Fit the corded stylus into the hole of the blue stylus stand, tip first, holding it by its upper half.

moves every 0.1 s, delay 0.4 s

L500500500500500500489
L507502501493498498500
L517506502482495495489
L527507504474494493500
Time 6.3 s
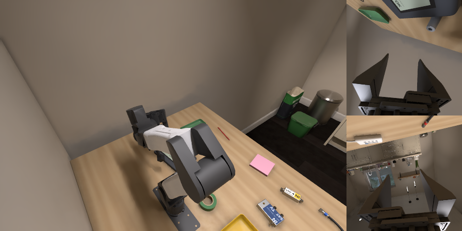C540 R650635244571541556438500578075 L481638396518537591404527508075

L533507504471493492489
L539508504471493491500
L545509504470492491489
L548509504470493492500
L551509505470493492489
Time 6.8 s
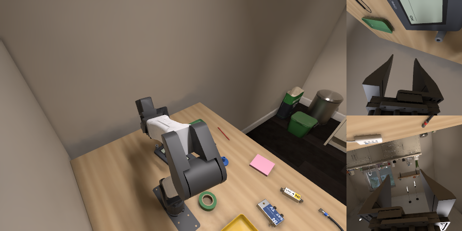C540 R650635244571541556438500578075 L490641398515561578407535491042

L552509504470493491500
L552509503469493491500
L549509501470493492500
L547510501470493492500
L542510500470493491500
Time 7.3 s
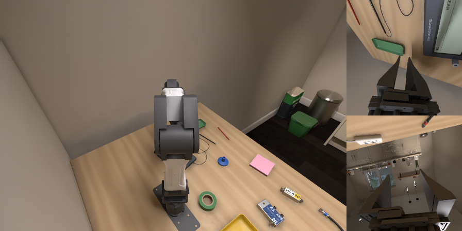C540 R650635244571541556438500578075 L513646400518589541415535460020

L537509499469493491497
L531509499472493492500
L523509499477494493500
L516508500483496495500
L511506500489498496500
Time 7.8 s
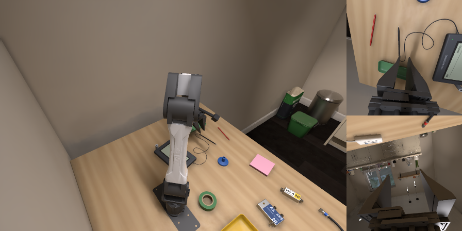C540 R650635244571541556438500579075 L534651401529596496426520435017

L508504501494499498500
L505502500496499499500
hold
hold
hold
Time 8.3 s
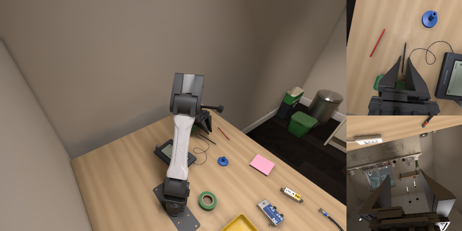C540 R650635244571541557438500578075 L541654401536590475431508428017

L499513500499498499500
L496524501499496499500
L495529500498495499500
L494526500498495499500
L496521500
L498516500
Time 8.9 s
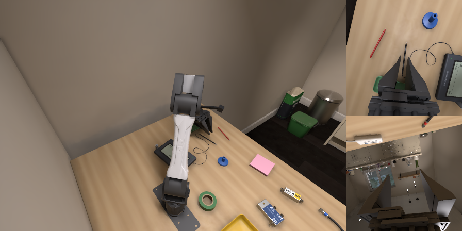C540 R650635244571541556438500578075 L541656401537589475432508427017

L499509500
L499506499
L499506499498499500483
hold
hold
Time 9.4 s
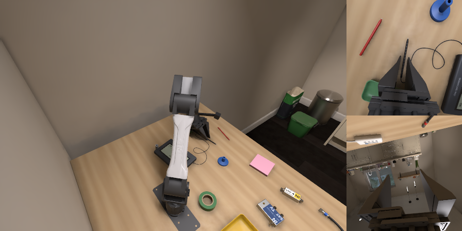C540 R650635244571541557438500578075 L539664402539589476436508424017

hold
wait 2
L499495501
L500484501501500500500
L502472500511505503500
L504463499523511506500
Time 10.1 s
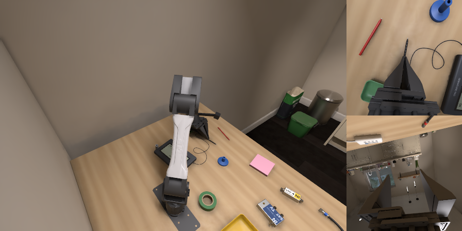C540 R650635244571541556438500578075 L539664401539589476436508424004

L507458492530515508500
L509462484531516509500
L509471476530516509500
L508477472529515510500
L509482469528515510500
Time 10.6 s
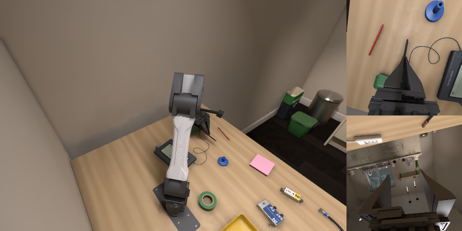C540 R650635244571541557438500578075 L541652400531595493426520435004

L510484469529516510500
L510488470530516509500
L510491470530515509500
L510494472529515509500
L509498474529515510500
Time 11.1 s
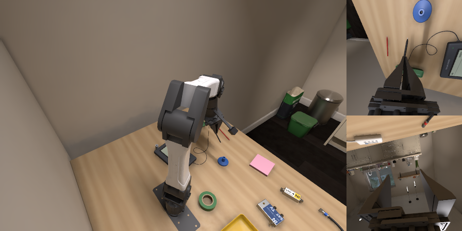C540 R650635244571541557438500578075 L546640387521592534410531471004

L508501475530516510500
L506505477530515509500
L504507482525513507500
L503510488519510506500
L503508493514507504500
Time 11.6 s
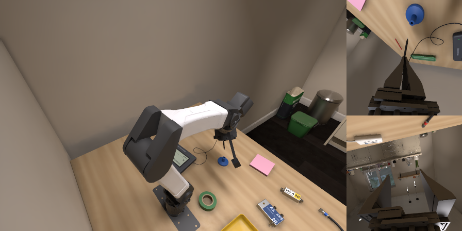C540 R650635244571541556438500578075 L552637373522568570403521510004

L501506496509504502500
hold
L500501500502501500500
hold
hold
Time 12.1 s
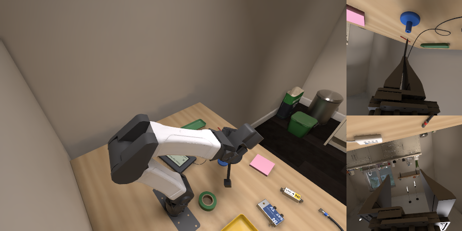C540 R650635244571541557438500578075 L553641367529548583405507529004

hold
hold
hold
hold
hold
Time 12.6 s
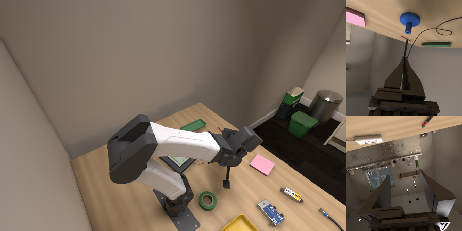C540 R650635244571541556438500578075 L553641367529547583405506530004

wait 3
L499501499502500499500
L500503498
L500504497502501498500
L500504498502500498500
hold
L500501500501500499500
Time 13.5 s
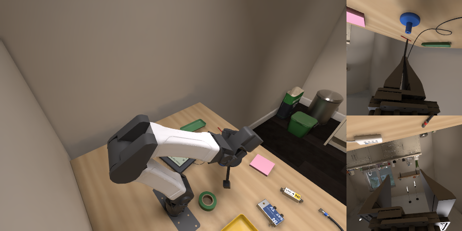C540 R650635244571541556438500578075 L553641367530546584405507530004

hold
hold
hold
L500504499
L500507499
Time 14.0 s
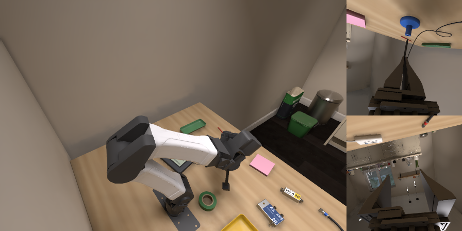C540 R650635244571541556438500578075 L553642367531544585405508530004

L500509499
L501510500
L500514500
L498517499
L498518499
L499515500
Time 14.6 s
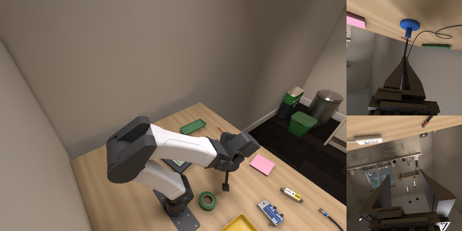C540 R650635244571541556438500578075 L553644366531543585405508531004

L500510500
hold
hold
hold
hold
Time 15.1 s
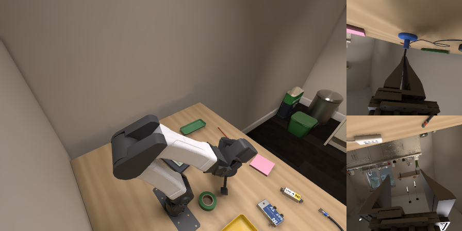C540 R650635244571541556438500578075 L553650366531542585405509530004

L496508498499500502518
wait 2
L498505499
L497503495
L496497489
L493490481500500501508
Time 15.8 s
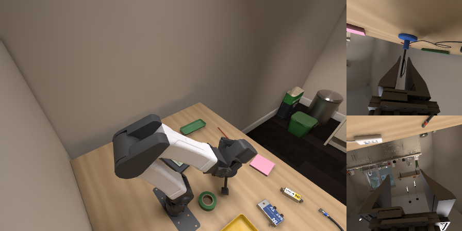C540 R650635244571541556438500578075 L553650366531542585405509530022

L492481474
L491475472501500499540
L491473475501500498540
L492478482501500499522
L496487491
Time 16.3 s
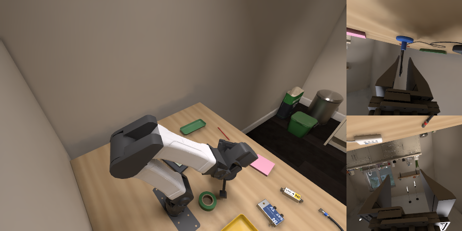C540 R650635244571541556438500578075 L551650361530544584405507530030

hold
hold
hold
hold
hold
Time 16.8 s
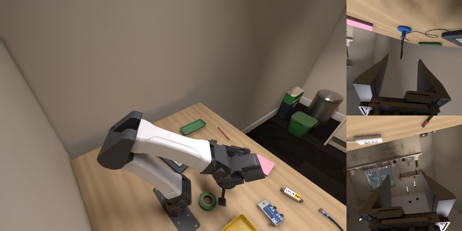C540 R650635244571541556438500578075 L547642352530544585405507530075

hold
hold
hold
hold
hold
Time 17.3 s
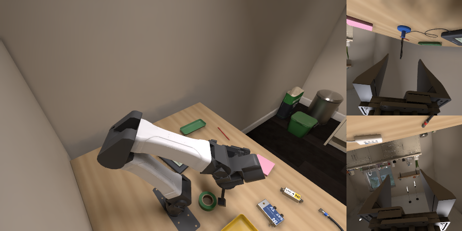C540 R650635244571541556438500578075 L547642352530544585405507530075

hold
hold
hold
hold
hold
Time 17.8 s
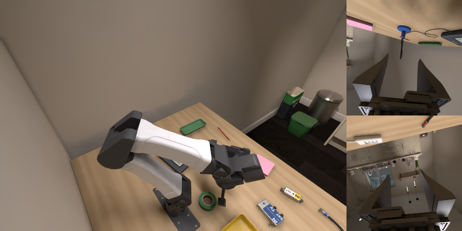C540 R650635244571541556438500578075 L547642352530544585405507530075

done
